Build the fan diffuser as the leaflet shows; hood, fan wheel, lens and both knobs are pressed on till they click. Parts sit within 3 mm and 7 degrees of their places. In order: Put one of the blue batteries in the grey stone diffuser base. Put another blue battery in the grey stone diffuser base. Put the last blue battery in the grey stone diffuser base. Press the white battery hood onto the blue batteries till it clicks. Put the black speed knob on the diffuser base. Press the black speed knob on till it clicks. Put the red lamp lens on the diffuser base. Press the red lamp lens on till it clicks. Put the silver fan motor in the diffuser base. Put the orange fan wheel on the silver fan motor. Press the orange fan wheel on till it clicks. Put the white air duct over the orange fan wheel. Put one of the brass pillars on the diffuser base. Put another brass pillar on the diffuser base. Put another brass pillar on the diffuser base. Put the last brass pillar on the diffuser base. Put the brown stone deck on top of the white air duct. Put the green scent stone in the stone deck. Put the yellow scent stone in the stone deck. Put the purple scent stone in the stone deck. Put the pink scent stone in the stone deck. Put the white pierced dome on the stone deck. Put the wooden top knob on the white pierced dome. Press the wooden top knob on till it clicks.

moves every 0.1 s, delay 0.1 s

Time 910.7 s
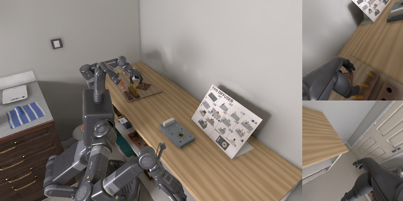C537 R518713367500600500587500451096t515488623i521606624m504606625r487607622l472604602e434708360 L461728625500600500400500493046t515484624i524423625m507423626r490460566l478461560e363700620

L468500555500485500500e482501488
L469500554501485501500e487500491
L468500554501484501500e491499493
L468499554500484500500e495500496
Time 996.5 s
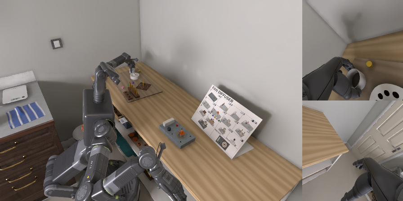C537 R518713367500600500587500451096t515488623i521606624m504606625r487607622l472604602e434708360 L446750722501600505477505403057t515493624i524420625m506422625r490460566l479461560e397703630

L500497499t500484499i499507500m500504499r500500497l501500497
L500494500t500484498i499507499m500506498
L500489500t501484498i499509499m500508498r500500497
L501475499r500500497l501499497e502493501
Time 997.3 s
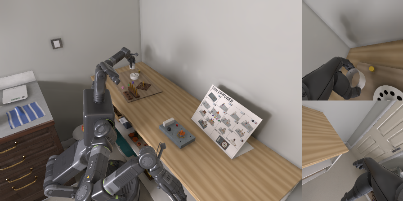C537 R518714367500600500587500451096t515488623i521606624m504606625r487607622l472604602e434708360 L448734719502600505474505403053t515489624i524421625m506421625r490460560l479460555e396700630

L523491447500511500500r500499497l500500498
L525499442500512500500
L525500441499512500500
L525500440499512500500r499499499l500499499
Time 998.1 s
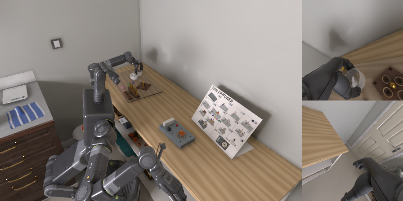C537 R518713367500600500587500451096t515488623i521606624m504606625r487607622l472604602e434708360 L468730672503600505444506417053t515489624i524421625m506421625r490458557l478459552e379700627

L526500441499512500500
L526500441499513500500
L526500441499513500500
L525500442499512500500
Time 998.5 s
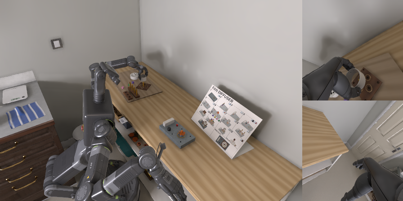C537 R518714367500600500587500451096t515488623i521606624m504606625r487607622l472604602e434708360 L478730647504600505430506429053t515489624i524421625m506421625r490458556l478458551e381700628

L526500441499512500500
L526499441499513500500e529498506
L525499441499513501500e533496505
L525499442499512500500e537494503
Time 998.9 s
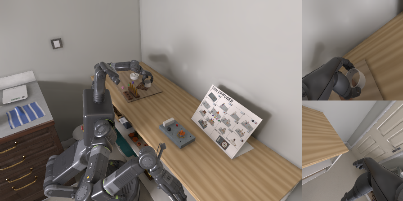C537 R518713367500600500587500451096t515488623i521606624m504606625r487607622l472604602e434708360 L489730622504600503418505443053t515489624i524421625m506421625r490458556l478458551e392700630

L525500442499512500500
L525499442500512500500
L524499443500512500500
L525499442500512500500
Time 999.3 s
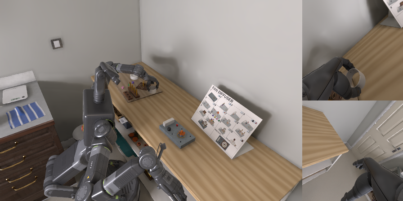C537 R518714367500600500587500451096t515488623i521606624m504606625r487607622l472604602e434708360 L500730597504600503410505458053t515489624i524421625m506421625r490458556l478458551e409698630

L525499443499512500500e551494488
L525499442499512500500e551494485
L524499442500513499500e550494481
L524499443500512499500e549496477
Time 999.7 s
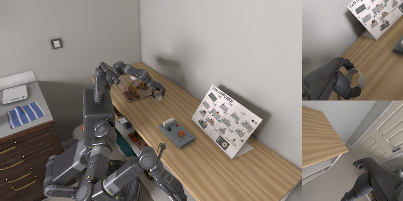C537 R519714367500600500587500451096t515488623i521606624m504606625r487607622l472604602e434708360 L511729572504600502403505475053t515489624i524421625m506421625r490458556l478458551e431696626

L524499443499512500500e548496473
L524499443499512500500e546497470
L523499443500512500500e543496468
L524499442500512499500
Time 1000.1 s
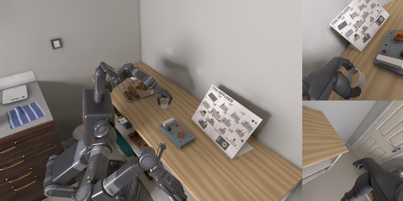C537 R519714367500600500587500451096t515488623i521606624m504606625r487607622l472604602e434708360 L522729548504600501400504492053t515489624i524421625m506421625r490458556l478458551e451694615

L524499443499512499500
L523499443499513499500
L523498443499512499500e531498458
L524498442500512499500e529496454
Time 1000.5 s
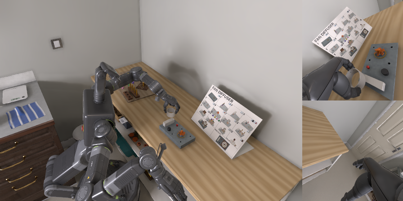C537 R519714367500600500587500451096t515488623i521606624m504606625r487607622l472604602e434708360 L532729523505600500401505510053t515489624i524421625m506421625r490458556l478458551e468694599

L524498443500512499500e526498452
L523498443499512500500e523500450
L521499449499511500500e518501453
L515505464499508499500
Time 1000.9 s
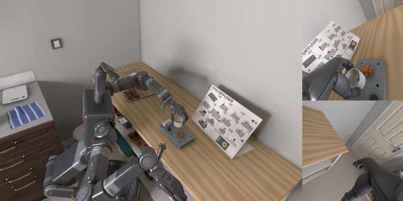C537 R519714367500600500587500451096t515488623i521606624m504606625r487607622l472604602e434708360 L543729498504600499404504528053t515489624i524421625m506421625r490458556l478458551e480693578

L508510480500505499500
L503508493
hold
L500499502499499499500
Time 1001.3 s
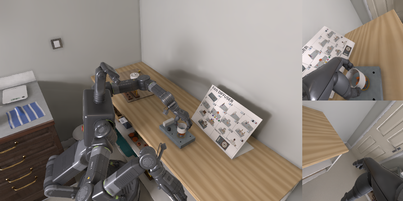C537 R519714367500600500587500451096t515488623i521606624m504606625r487607622l472604602e434708360 L547733490504600499406504534053t515489624i524421625m506421625r490458556l478458551e483695568

hold
L499499501
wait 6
L497498502
hold
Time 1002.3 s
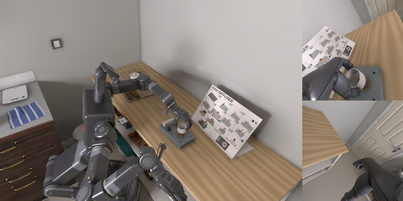C537 R519714367500600500587500451096t515488623i521606624m504606625r487607622l472604602e434708360 L547733490505600498406505533053t515489624i524421625m506421625r490458556l478458551e483695569

hold
L499499501
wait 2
L499503500499500501500
L500507500498500501500
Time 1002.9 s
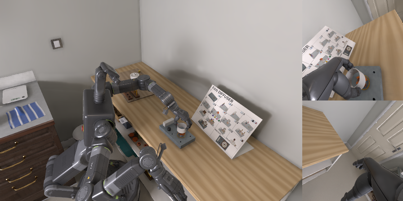C537 R519714367500600500587500451096t515488623i521606624m504606625r487607622l472604602e434708360 L546733491505600498406505533053t515489624i524421625m506421625r490458556l478458551e483695569

L500513500498500501500
L499516501
L499517500
L499516500
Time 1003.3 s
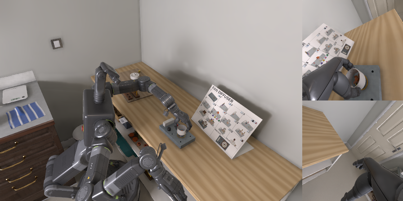C537 R519714367500600500587500451096t515488623i521606624m504606625r487607622l472604602e434708360 L547738490503600496406504533053t515489624i524421625m506421625r490458556l478458551e483699570

L499511500
L498507501
L499502502
hold
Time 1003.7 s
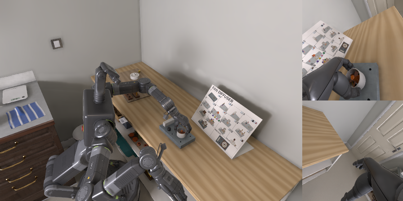C537 R519714367500600500587500451096t515488623i521606624m504606625r487607622l472604602e434708360 L547743490503600496406504533053t515489624i524421625m506421625r490458556l478458551e483702570

hold
L498499500
hold
L499499499
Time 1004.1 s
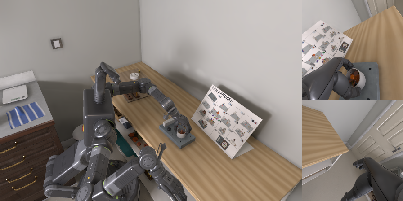C537 R519714367500600500587500451096t515488623i521606624m504606625r487607622l472604602e434708360 L546744490503600496406504533053t515489624i524421625m506421625r490458556l478458551e483703570

hold
L500498501
L499499501
hold
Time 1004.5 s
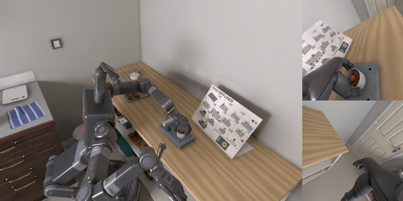C537 R519714367500600500587500451096t515488623i521606624m504606625r487607622l472604602e434708360 L547744490503600496406504533053t515489624i524421625m506421625r490458556l478458551e483703570

L498500501
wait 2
L499499501t501488499i499507499m500506499
L499498501t501495500i500503500m500502500
Lt500501500i500499500m500499500
Lt500501500
Lt500501500i500498500m500498500
Lt500502500i500498500m500498500
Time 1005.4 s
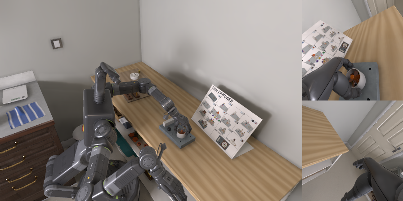C537 R519714367500600500587500451096t515488623i521606624m504606625r487607622l472604602e434708360 L547744490503600496406504533057t515492624i524420625m506420625r490458556l478458551e483703570

L499497500t500505500i500493500m500494500r500500501l500500501
L499495500i500493500m500493500r500500503l500501504
L499492500502500501500t500501500m500495500r500501504l500501503
L499489500504500503500r500502507l501502505e502486490
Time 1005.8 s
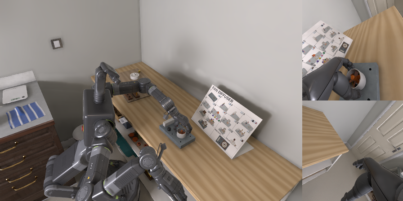C537 R519714367500600500587500451096t515488623i521606624m504606625r487607622l472604602e434708360 L547743490503600496406504533067t515496624i524413626m506413625r490458558l478459553e483702570

L499486500503500503500r500501504l500501503
L499486501r500500504l500500503
L499490501r500500502l500500502
Lr500500502
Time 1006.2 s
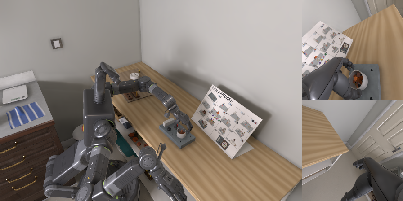C537 R519714367500600500587500451096t515488623i521606624m504606625r487607622l472604602e434708360 L547738490500600500406500533067t515494624i524412626m506413625r490459563l478460557e483698567

Lr500500502l501500501
Lr500500502l501500501
L497497502t500497500i500502500m500503500l501501501
L490491514t500491500i500508500m500508500
L482485528t500487500i500512500m500512500
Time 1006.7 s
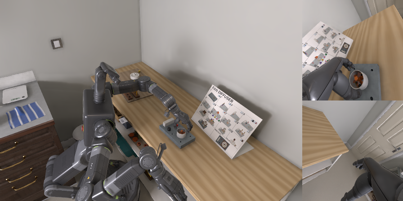C537 R519714367500600500587500451096t515488623i521606624m504606625r487607622l472604602e434708360 L546737491500600500406500533064t515493624i524413626m506414625r490459566l479461559e483697567

L473486543t500488500i500512500m500512500
L466492552t500498500i500501500m500501500e478497553
L463496557t500493499i499503499m500503499r500500498l500499499e471499557
L462497557t500499500i500503500m500502500r500501500l500500501e467500554
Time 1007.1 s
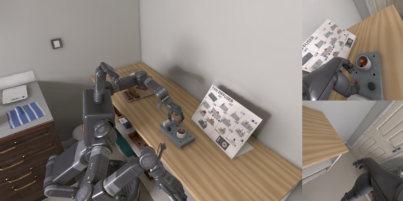C537 R519714367500600500587500451096t515488623i521606624m504606625r487607622l472604602e434708360 L534733509501600500405501533044t515482624i524423626m506424625r490459566l479461559e477696585

L462497557i500503500m500503500l500500501e462502552
L463497556t500494499i500505499m500505499r500500499l500500499e458503548
L463497556t500499500i500501500m500501500r500499500l500499500e452504546
L463497556t500494499i500503499m500503499r500499499l500500499e448503541
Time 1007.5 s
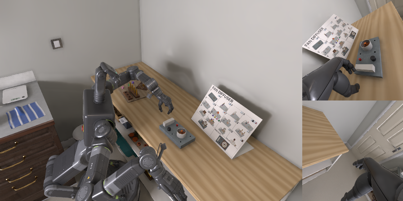C537 R519714367500600500587500451096t515488623i521606624m504606625r487607622l472604602e434708360 L519732533501600500405501533034t515477624i524428625m506428625r490460565l479461559e460697608

L464497556t500503501i500499501m500498501r500500501l500500501e443502537
L464497556
L463497556
L463497556
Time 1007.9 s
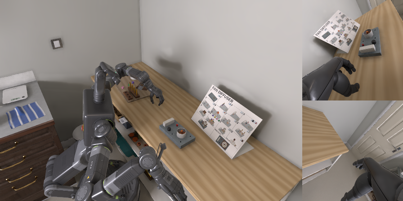C537 R519714367500600500587500451096t515488623i521606624m504606625r487607622l472604602e434708360 L503731556501600500406501533036t515479624i524428626m506427625r490460566l478461560e436698624

L464497556
L464497557
L464498557
L464497557
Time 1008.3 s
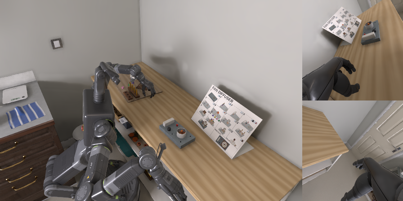C537 R518714367500600500587500451096t515488623i521606624m504606625r487607622l472604602e434708360 L488730579500600500406500533037t515479625i524428626m506427625r490460566l478461560e406700631

L464497556
L465497555
L465497555e454501486
L465497556e461502485
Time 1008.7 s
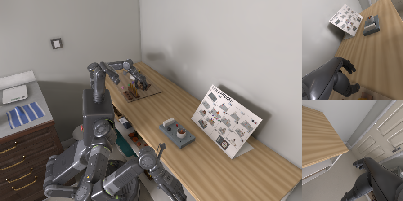C537 R518714367500600500587500451096t515488623i521606624m504606625r487607622l472604602e434708360 L472728603500600500405501533037t515479625i524428626m506427625r490460566l478461560e379699627

L465498557e468503486
L465498557e475503488
L465497556501501500500
L467499552
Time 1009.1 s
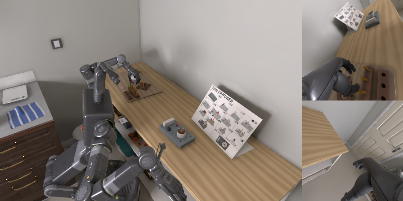C537 R518713367500600500587500451096t515488623i521606624m504606625r487607622l472604602e434708360 L457727627501600499406501533037t515479625i524428626m506427625r490460566l478461560e364701621

L477505537
L487511522
L495509509
hold
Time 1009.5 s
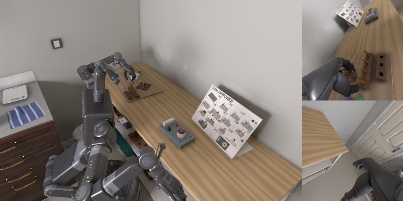C537 R518713367500600500587500451096t515488623i521606624m504606625r487607622l472604602e434708360 L448730640501600500406501533037t515479625i524428626m506427625r490460566l478461560e360701618

hold
hold
hold
L502500500
L504501499
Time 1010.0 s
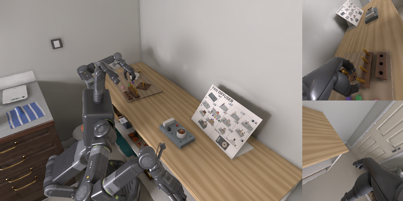C537 R518713367500600500587500451096t515488623i521606624m504606625r487607622l472604602e434708360 L447730640500600500406500533037t515479625i524428626m506427625r490460566l478461560e360701618

hold
hold
hold
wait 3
L500512501t500494500i500506500m500505500
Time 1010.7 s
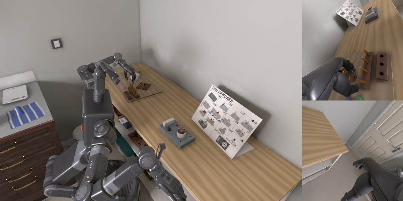C537 R518713367500600500587500451096t515488623i521606624m504606625r487607622l472604602e434708360 L448731640500600500406500533037t515479625i524428626m506427625r490460566l478461560e360701618

L499523502
L499525502t500494500i500506500m500505500
L500519501t500495500i500506500m500505500
L500511500t500495500i500506500m500505500
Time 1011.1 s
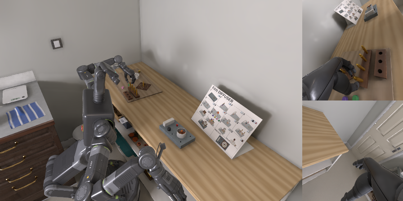C537 R518713367500600500587500451096t515488623i521606624m504606625r487607622l472604602e434708360 L448738641500600500406500533026t515474625i524433626m506432625r490460566l478461560e359701617

Lt500495500i500506500m500505500
L501500500t500495500i500506500m500506500
Lt499495500i500506500m500505500
Lt499495500i500507500m500506500
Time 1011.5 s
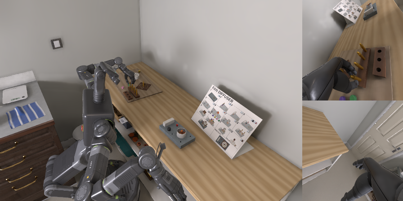C537 R518713367500600500587500451096t515488623i521606624m504606625r487607622l472604602e434708360 L448741641500600500406500533014t516468625i524440626m506438626r490460566l478461560e358700617

Lt500495500i500507500m500506500
Lt500499499i500502499m500506499
Lt501496499i499504499m500501499
L501499500t501491497i499504498m500502498r500500499l501500499
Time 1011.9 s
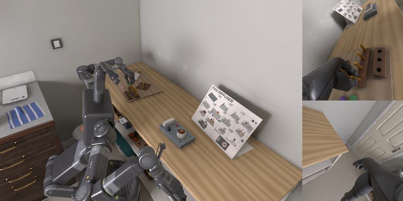C537 R518713367500600500587500451096t515488623i521606624m504606625r487607622l472604602e434708360 L448741640500600500406500533006t515466625i524446627m506443626r490460566l478461560e358700617

L501498500t501486496i499506498m500503498r500500497l501500497
L501495500t501490497i499505498
L501491500r500500497
L501488501r500500497l501500498
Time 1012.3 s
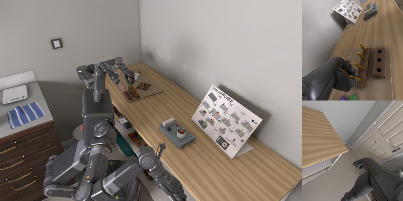C537 R518713367500600500587500451096t515488623i521606624m504606625r487607622l472604602e434708360 L448740640500600500406500533004t515464624i524447626m506443626r490460564l479461557e358700617

L501485501l501499498
L501473500t501491497m500505497r500500497l501499498
L502459498t501490497i498505498m500506497r500500497l500500498e510502506
L507455491t501489496i498506497l500500498
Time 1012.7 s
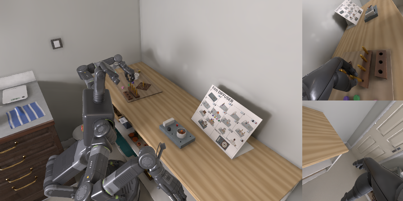C537 R518713367500600500587500451096t515488623i521606624m504606625r487607622l472604602e434708360 L448733641501600500406500533004t515464624i524447626m506443625r490460561l479460555e359700618

L515460481500501501500t501488496r500499497l500500498
L526475466l500499498
L535491454499502500500i499506498
L539499448499502500500
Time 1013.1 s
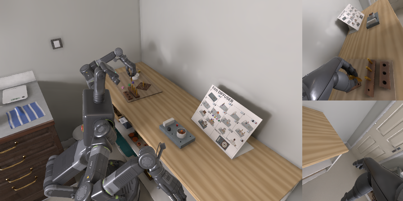C537 R518713367500600500587500451096t515488623i521606624m504606625r487607622l472604602e434708360 L454717633500600500406500534004t515463624i524447625m507443625r491459558l479460552e366700622

L540501446500502500500r499499499l500499499
L539501447500502500500
L539502448500502500500
L539502448499502500500t502488496i498504498m499507497r500498499
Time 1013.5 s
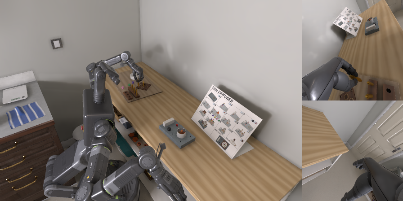C537 R518714367500600500587500451096t515488623i521606624m504606625r487607622l472604602e434708360 L470717610499600500407499537003t515463624i525448625m507443625r490458556l478459551e379699627

L539501447499502499500e552496509
L538501448500502499500e555495504
L538500448500502499500
L539502447499502500500
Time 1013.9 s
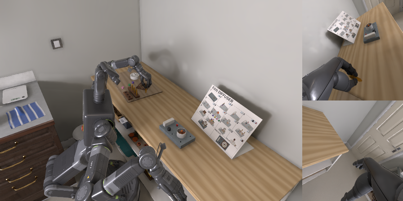C537 R518714367500600500587500451096t515488623i521606624m504606625r487607622l472604602e434708360 L487718588500600500408500540003t515463624i524447625m506443625r490457556l478458551e401698631

L539501448500502500500
L539501448500502499500e563493484
L538500448500502499500e560492479
L538500448500502499500e558493474
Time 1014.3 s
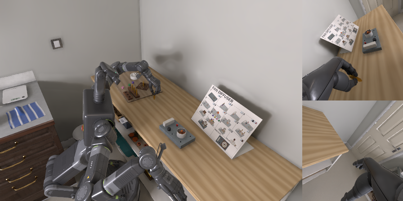C537 R519714367500600500587500451096t515488623i521606624m504606625r487607622l472604602e434708360 L504719566499600500410499543003t515463624i524447625m506443625r490457556l478458551e428696627

L537500448499502499500e555494469
L537501448499502499500e552494465
L537501449500502500500e549495461
L538501449500502500500e546495457
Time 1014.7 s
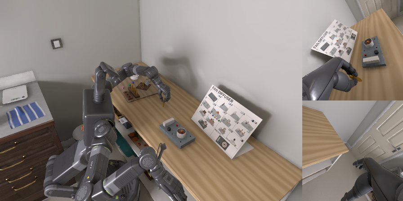C537 R519714367500600500587500451096t515488623i521606624m504606625r487607622l472604602e434708360 L520719543499600500411500546003t515463624i524447625m506443625r490457556l478458551e453694614

L538501449500502499500e542495453
L538500450500502499500e537496451
L538499448499502499500e534496447
L538500449499502499500e529498445
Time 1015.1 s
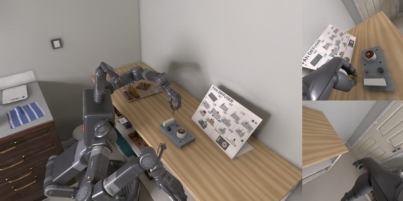C537 R519714367500600500587500451096t515488623i521606624m504606625r487607622l472604602e434708360 L537720521499600500412499548003t515463624i524447625m506443625r490457556l478458551e471691594

L538500450500502499500e525497440
L538501450500502499500e521496434
L535504452500502499500e514490434
L526514464e506491451
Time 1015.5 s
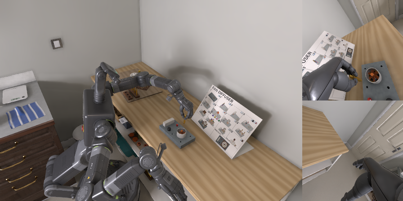C537 R519714367500600500587500451096t515488623i521606624m504606625r487607622l472604602e434708360 L553721499498600500414499551003t515463624i524447625m506443625r490457556l478458551e482690569

L516523481500501498500e503503473
L508528495e502512491
L503527501499500499500e502513499
L499515501
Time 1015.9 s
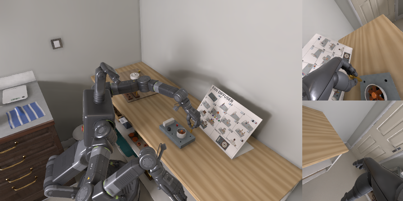C537 R519714367500600500587500451096t515488623i521606624m504606625r487607622l472604602e434708360 L562730488499600501415499552003t515463624i524447625m506443625r490457556l478458551e485690555

L498504501
hold
hold
L499499501
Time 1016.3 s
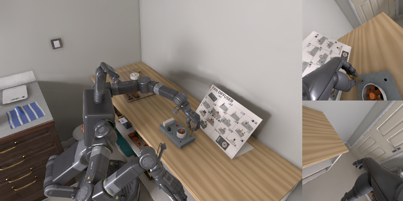C537 R519714367500600500587500451096t515488623i521606624m504606625r487607622l472604602e434708360 L562734488500600500415500552003t515463624i524447625m506443625r490457556l478458551e485692556

Lt501489497i498505499
L498498501
L497498502
hold
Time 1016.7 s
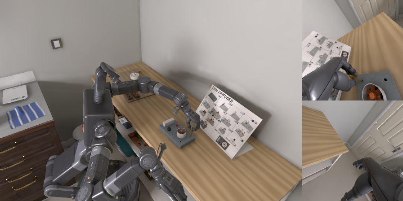C537 R519714367500600500587500451096t515488623i521606624m504606625r487607622l472604602e434708360 L562735488500600500415500552003t515463624i524447626m506443625r490457556l478458551e485692556

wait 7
L498498501
hold
hold
L499498500
hold
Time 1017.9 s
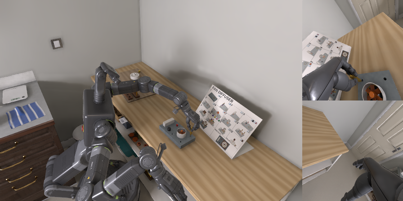C537 R519714367500600500587500451096t515488623i521606624m504606625r487607622l472604602e434708360 L561734488500600500415500552003t515463624i524447626m506443625r490457556l478458551e485692557

hold
L498500499t500489497
L497502498
L497503499
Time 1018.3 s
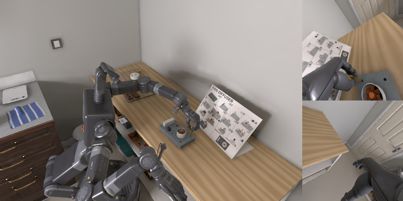C537 R519714367500600500587500451096t515488623i521606624m504606625r487607622l472604602e434708360 L561735487500600500415500552003t515463625i524447626m506443625r490457556l478458551e485692556

L499502500
L499501501
L499501501
L498501502499500499500
